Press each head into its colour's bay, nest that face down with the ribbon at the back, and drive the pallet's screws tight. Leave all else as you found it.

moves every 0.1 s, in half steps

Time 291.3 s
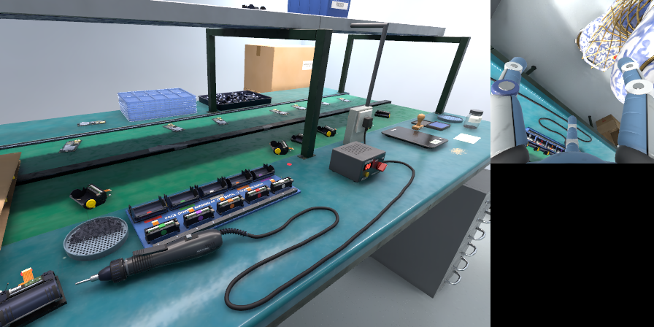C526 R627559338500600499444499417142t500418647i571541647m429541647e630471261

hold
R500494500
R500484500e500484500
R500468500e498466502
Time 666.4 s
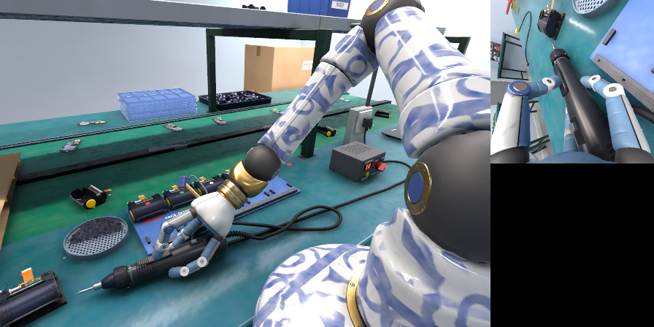C526 R466591335432555451544584532033t500473645i519512649m479508649e560494373

hold
hold
hold
R500502498
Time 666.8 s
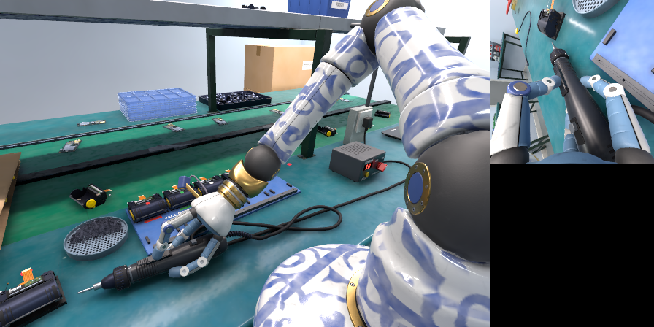C526 R466591335432555451544584532033t500472645i519512649m479508649e560494373

hold
hold
hold
hold
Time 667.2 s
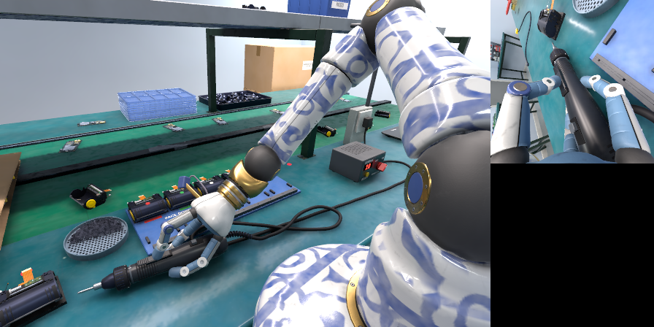C526 R466591335432555451544584532033t500472645i519512649m479508649e560494373

hold
hold
hold
hold
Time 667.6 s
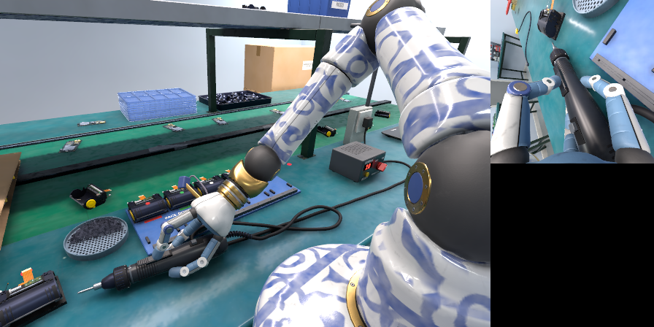C526 R466591335432555451544584532033t500472645i519512649m479508649e560494373

hold
hold
hold
hold
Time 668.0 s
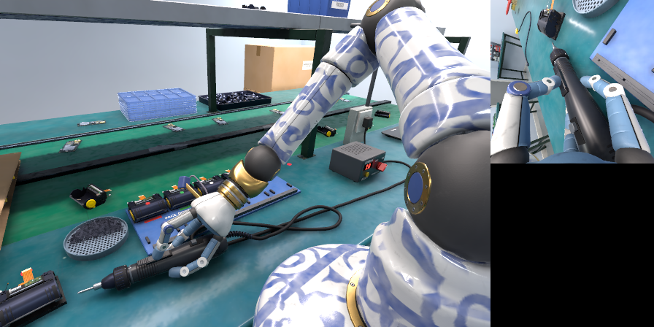C526 R466591335432555451544584532033t500472645i519512649m479508649e560494373

hold
hold
hold
hold
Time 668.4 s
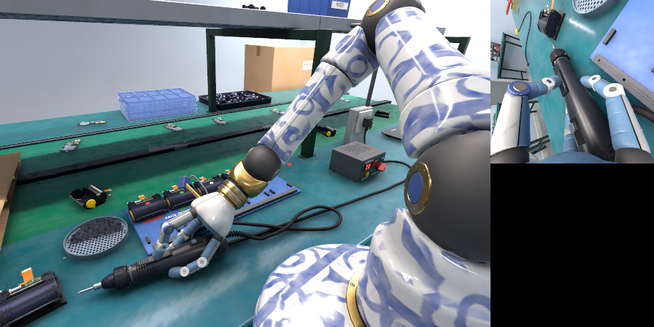C526 R466591335432555451544584532033t500472645i519512649m479508649e560494373

hold
hold
hold
hold
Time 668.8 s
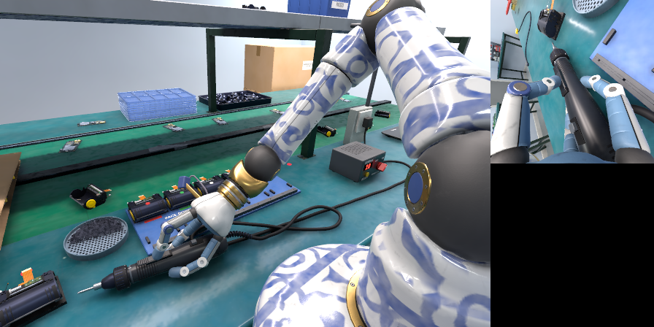C526 R466591335432555451544584532033t500472645i519512649m479508649e560494373

Rt501521492i459482470
hold
hold
hold
